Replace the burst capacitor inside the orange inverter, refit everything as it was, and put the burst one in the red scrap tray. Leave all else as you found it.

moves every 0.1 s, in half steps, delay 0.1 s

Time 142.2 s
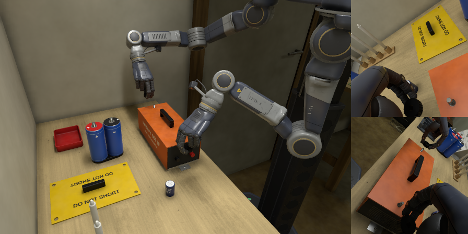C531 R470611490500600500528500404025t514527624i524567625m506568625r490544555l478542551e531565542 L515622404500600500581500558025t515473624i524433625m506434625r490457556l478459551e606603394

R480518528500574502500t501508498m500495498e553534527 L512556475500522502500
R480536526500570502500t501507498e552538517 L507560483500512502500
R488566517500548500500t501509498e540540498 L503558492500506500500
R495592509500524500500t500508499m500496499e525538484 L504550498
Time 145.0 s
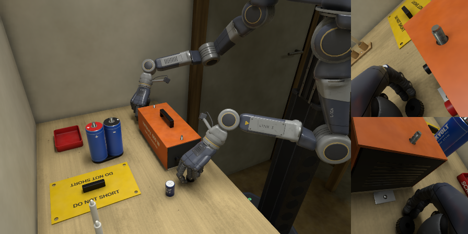C531 R465645496500600500469500405038t515520624i524573625m506573625r490540563l479539556e544581539 L517645399500600500589500545039t515480624i524426625m506426625r490459564l478460558e616601389

R502458500500506500500r500500502l500500502 L500416502r500501501l500500501
R498456500500522500500 L497408510
R494456499500540500500l500500501e522500518 L490408525
R494458499500548500500 L478426550500498500500l501501501
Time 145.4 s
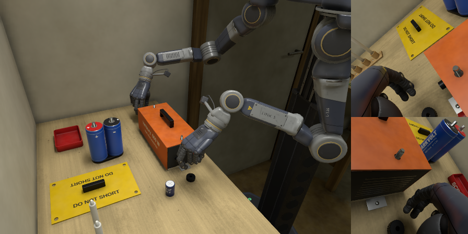C531 R465637496500600500461500408038t515520624i524573625m506573625r490540565l479539559e546580542 L516627400500600500589500545039t515480624i524426625m506426625r490460566l478460559e612602391

R494458501500548500500 L469450575500496500500
R494460501500548500500 L462466588500496500500
R494458499500550500500 L460476592500496500500
R494456499500550500500 L460478594500494500500
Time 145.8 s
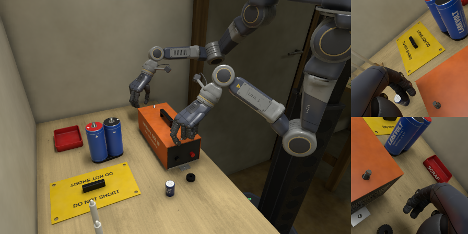C531 R463627497500600500428500431038t515520624i524573625m506573625r490540566l478539559e552582544 L508614417500600500588500548039t515480624i524426625m506426625r490460566l479461560e591603403

R494456499500550500500 L460478592
R494458499500548500500e494502497 L460478592502496500500e438476566
R494460497500548500500e487498493 L462480590502496500500
R494462499500546500500e483498490 L467490577500496500500
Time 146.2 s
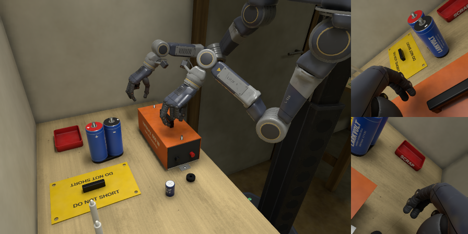C531 R461617497500600500407500462038t515520624i524573625m506573625r490540566l478539559e551582543 L499610438500600500586500551039t515480624i524426625m506426625r490460566l479461560e577598417

R496466496500540500500 L473502559500496502500
R498470498500532500500 L487520531
R500476496500526500500 L499534508
R500484496500518500500 L504538498
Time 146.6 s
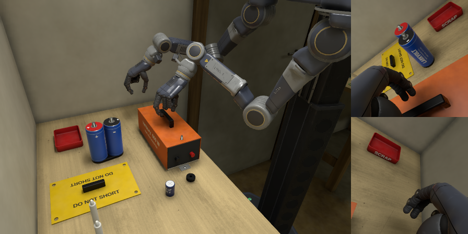C531 R459611497500600500401500490038t515520624i524573625m506573625r490540566l478539559e548582541 L494612449500600500585500553039t515480624i524426625m506426625r490460566l479461560e574595421

R500490498500510500500 L504532496
L502518498
R502498500
hold
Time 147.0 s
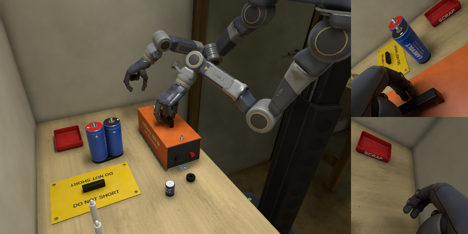C531 R459609496500600500400500497038t515520624i524573625m506573625r490540566l478539559e547582540 L494618449500600500585500553039t515480624i524426625m506426625r490460566l479461560e576596420

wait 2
L502500498
Lt500495500i500505500m500505500
hold
Lm500505500
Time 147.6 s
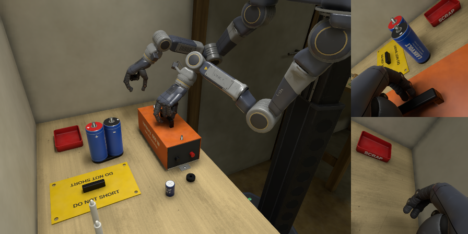C531 R459609497500600500400500496038t515520624i524573625m506573625r490540566l478539559e547582540 L494618449500600500585500553034t515478624i524429625m506428625r490460566l479461560e576596420

Lt500496500i500505500m500505500
Lt500496500m500505500
Lt500496500i500505500m500505500
Lt500496500i500505500m500505500
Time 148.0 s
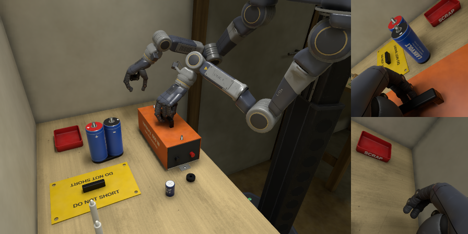C531 R459609497500600500400500496038t515520624i524573625m506573625r490540566l478539559e547582540 L494618449500600500585500553023t515473624i524434625m506435625r490460566l479461560e576596420

Lt500496500i500505500m500505500
Lt500496500i500505500m500505500
Lt500496500i500505500m500505500
Lt500496500i500505500m500505500
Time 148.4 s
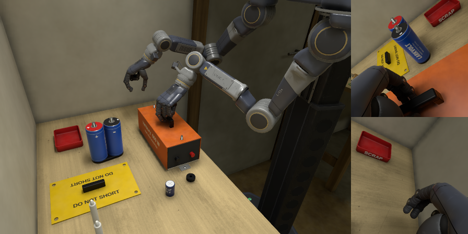C531 R459609497500600500400500496038t515520624i524573625m506573625r490540566l478539559e547582540 L494618449500600500585500553012t516468624i524440625m506441626r490460566l479461560e576596420

Lt499496500i500505500m500506500
Lt499495500i500505500m500506500
Lt500497499i499502499m500501499
Lt501493497i499503498m500502497r500499498l500499498
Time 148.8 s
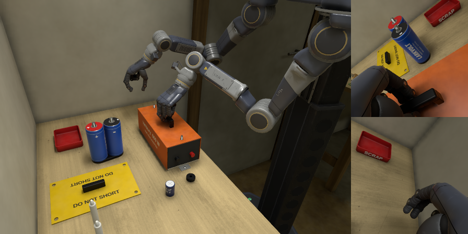C531 R459609497500600500400500496038t515520624i524573625m506573625r490540566l478539559e547582540 L494618449500600500585500553006t515466625i524444626m506446626r490460566l479461560e576596420

Lt501492497i499503498r500500497l501500497
L504484498t501492498i499505499m500504499r500500497l501500497
L502458498r500500497l500500497
L500436500r500500497
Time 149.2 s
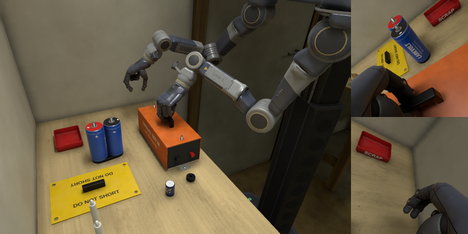C531 R459609497500600500400500496038t515520624i524573625m506573625r490540566l478539559e547582540 L494617449500600500585500553005t515464624i524444626m507446625r490460563l479461557e575596420

L502424500r500500497l500500498
L504424498i499505498m499503498r500500497l500499498
L502426498
L502428498
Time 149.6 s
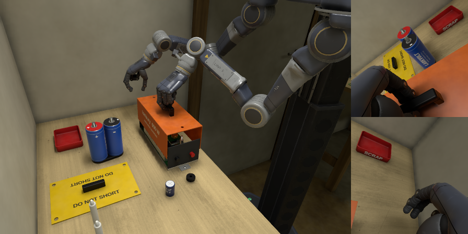C531 R459609497500600500400500496038t515520624i524573625m506573625r490540566l478539559e547582540 L494602449500600500585500553005t515465625i524445626m507446626r490460559l479460554e570592425

L502428500r499499499l500499499
L504430500
L504428498500502500500
L510442479500510500500t502492498r500498499
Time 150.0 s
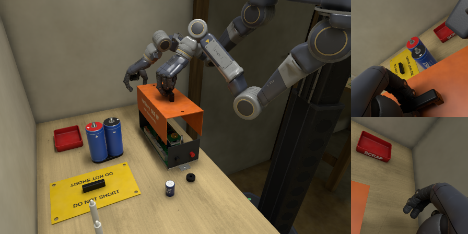C531 R459609497500600500400500496038t515520624i524573625m506573625r490540566l478539559e547582540 L494587449500600500585500553005t515465625i524445626m506446625r490459558l478459553e564587429

L520468450500524500500
L526490429500532500500
L527498423500536500500
L527498425500538500500
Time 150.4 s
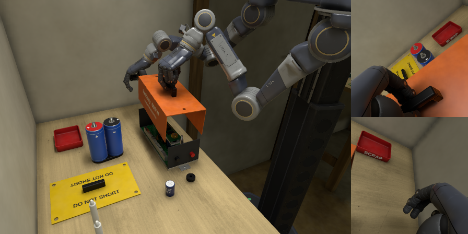C531 R459609497500600500400500496038t515520624i524573625m506573625r490540566l478539559e547582540 L497582440500600500592500539005t516465625i524444626m506446625r490458557l478459553e565590424

L526496429500538500500
L526496429500536500500
L527496427500536500500
L527496427500536500500
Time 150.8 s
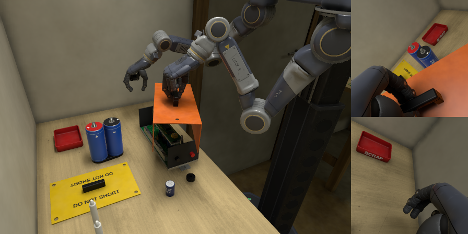C531 R459609497500600500400500496038t515520624i524573625m506573625r490540566l478539559e547582540 L503582422500600500600500508004t515464625i524444626m506446625r490457557l478459553e570596413

L526498427500536500500
L527498425500536500500
L527496427500536500500
L520494438498532502500e489502463
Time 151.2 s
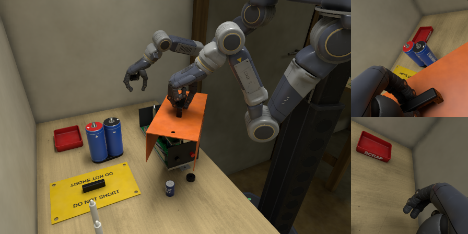C531 R459609496500600500400500496038t515520624i524573625m506573625r490540566l478539559e547582540 L508583406500600500598500481004t515464625i524444626m506446625r490457557l478459553e570597406

L514494459498522502500e498504434
L514498473500516498500e503506423
L512498475502514498500e504504437
L512496473502512500500e506502451
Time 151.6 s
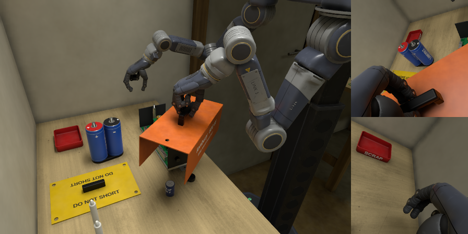C531 R459609496500600500400500496038t515520624i524573625m506573625r490540566l478539559e547582540 L511583397500600500593500464005t515464625i524444626m506446625r490457557l478459553e571598392

L512494473500512500500e506500453
L514496461500520500500e510496439
L519496444500528500500e517490420
L524496432500532500500e524486413
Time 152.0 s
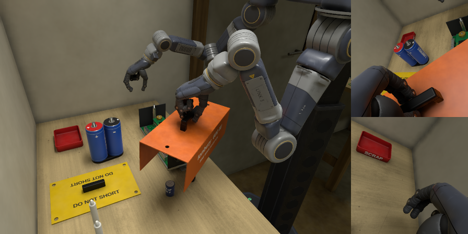C531 R459609497500600500400500496038t515520624i524573625m506573625r490540566l478539559e547582540 L513583391500600500589500454005t516464625i524444626m506446625r490457557l478459553e573597383

L527496427502536500500e528480413
L527496427502536500500e532474415
L527496427500536500500i499506498m500502499e535470420
L527500427500536500500e537466426
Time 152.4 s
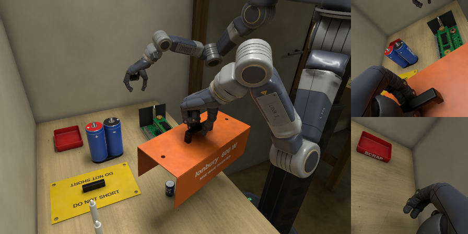C531 R459609496500600500400500496038t515520624i524573625m506573625r490540566l478539559e547582540 L519584374500600500572500430004t515464625i524444626m506446625r490457557l478459553e581592361

L528502429500536500500e538464432
L526518431500536500500e541466440
L524540436500534500500e548470451
L518566452500524500500e553480469
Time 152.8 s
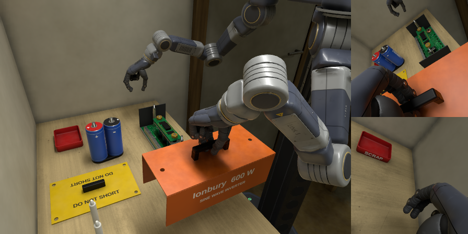C531 R459609496500600500400500496038t515520624i524573625m506573625r490540566l478539559e547582540 L524588358500600500550500413005t515464625i525445626m506446626r490457557l478459553e591585348

L510586477500514500500e555492487
L505594493e546500498
L504588500e531512513
L502568502e514516521
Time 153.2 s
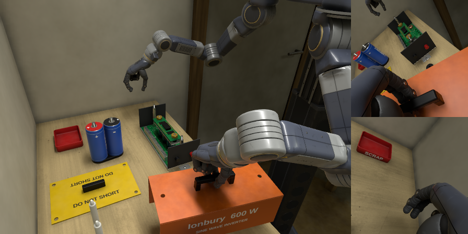C531 R459609496500600500400500496038t515520624i524573625m506573625r490540566l478539559e547582540 L526606353500600500541500409005t515464625i525445626m506445626r490457557l478459553e600584347

L502546504e506514518
L502530504e503510510
L502520502e501506506
L502508502
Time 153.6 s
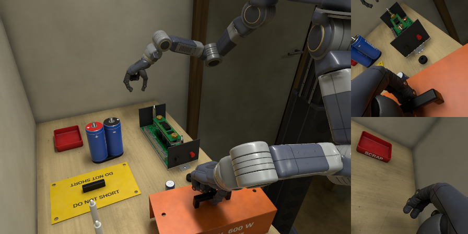C531 R459609496500600500400500496038t515520624i524573625m506573625r490540566l478539559e547582540 L526619353500600500541500409005t515464625i525445626m506445626r490457557l478459553e603588351

hold
hold
Ri500501500 L502500502t502495498i499504498m500502499
Rt501504500i500499500m500498500 Lt501498500i500501500m500501500
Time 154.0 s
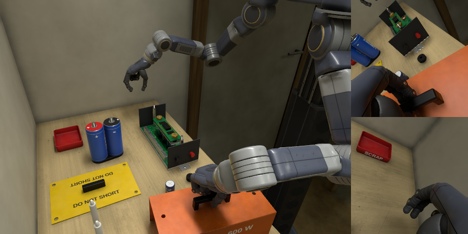C531 R459609496500600500400500496038t515520624i524574625m506573625r490540566l478539559e547582540 L526620353500600500542500409004t515464624i524445625m506446625r490457557l478459553e603588352

Rt500502500i500498500 Lt500501500i500499500m500499500
Rt501504500m500498500 Lt500502500i500497500m500497500
Rt500499500i500501500 Lt500504500i500496500m500496500
Ri500499500 Lt500505500i500494500m500494500
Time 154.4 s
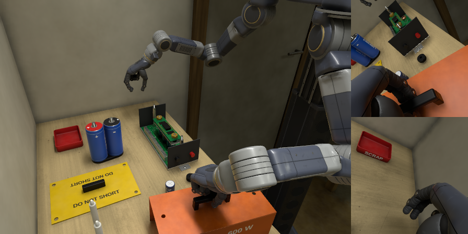C531 R459609496500600500400500496033t515524624i524572625m506571625r490540566l478539559e547582540 L526620353500600500542500409009t515466625i525442625m507443625r490457557l478459553e603588352

Ri500499500 Lt500512500i500487500m500486500r500501504l500500502
Ri500499500 Li499488500m500487500l501503503
L502500500r500501504l501502504
Lr500499503l500500502
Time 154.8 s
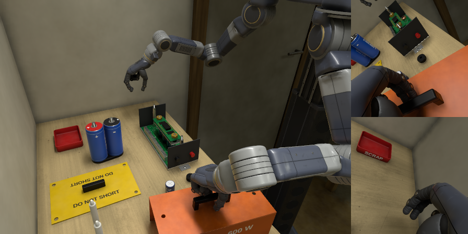C531 R459609496500600500400500496034t515522624i524571625m506571625r490540566l478539559e547582540 L526620353500600500541500409033t515477625i524429626m507429625r490459561l479461556e603588352

Lr500500502l500500502
Lr500500502l500500502
L502494502
L502474502r500500502l500500502
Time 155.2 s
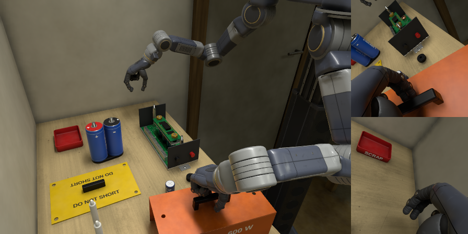C531 R459609496500600500400500496034t515522624i524571625m506571625r490540566l478539559e547582540 L526620353500600500542500409035t515478625i524429626m507429625r490459564l478461558e603588352

L500454502500502500500
L499448508500504500500r500501501l501500501
L496452522500510500500r500501501
L485472558500526500500
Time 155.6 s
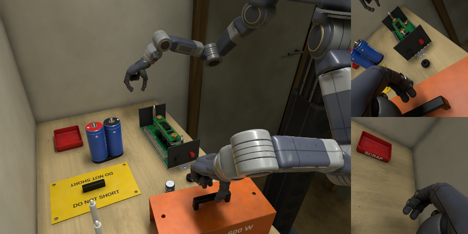C531 R459609496500600500400500496034t515522624i524571625m506571625r490540566l478539559e547582540 L525611354500600500539500408035t515478625i524429626m507429625r490459565l479461560e601586349

L474492591500542500500e453488488
L471500605500548500500e441488491
R504500498 L472500607500546500500e431488496
R518502482 L472500607502546500500e424486503
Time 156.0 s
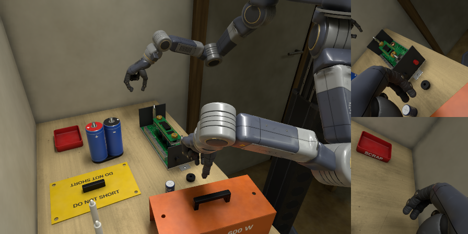C531 R459609496500600500400500496034t515522624i524571625m506571625r490540566l478539559e547582540 L520609374500600499509499400035t515478625i524428626m507429625r490460566l479461560e592583347

R533504465 L471500605502548502500e416482508
R548508449 L471500603500548502500e411478514
R557510439 L471500603500546500500e406476525
R560512434 L471500605502546500500e403472535
